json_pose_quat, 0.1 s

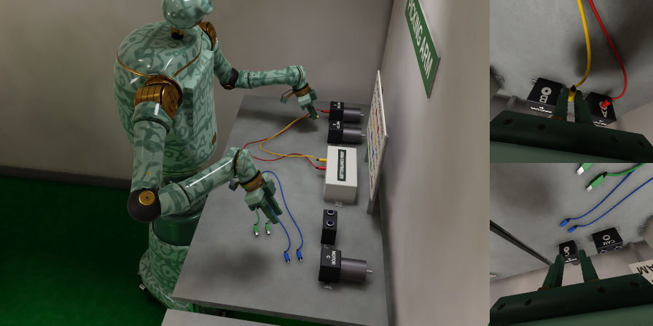R 420 -333 964, 54 -9 -83, 14 99 -2, 29. L 491 381 880, 45 4 -89, -9 100 -1, 13. Base. Camera 522 -1309 1932, -15 77 -62, 98 19 -1
{"right": {"position": [0.420, -0.333, 0.964], "rotation": [0.287, 0.064, 0.955, -0.029], "gripper": 0.029}, "left": {"position": [0.491, 0.381, 0.880], "rotation": [0.232, -0.046, 0.972, 0.008], "gripper": 0.013}, "base": [0.000, 0.000, 0.000]}

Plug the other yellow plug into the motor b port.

{"left": {"position": [0.507, 0.376, 0.873], "rotation": [0.245, -0.010, 0.969, 0.000], "gripper": 0.000}}
